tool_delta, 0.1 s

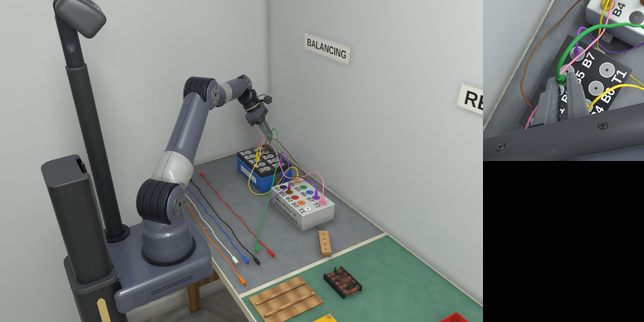R 76 759 1549, 46 88 -14, -30 0 -95, 11. Base. Camera 966, -2 49 87, 100 4 0

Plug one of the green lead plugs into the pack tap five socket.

R496498532500510500490 B500500500
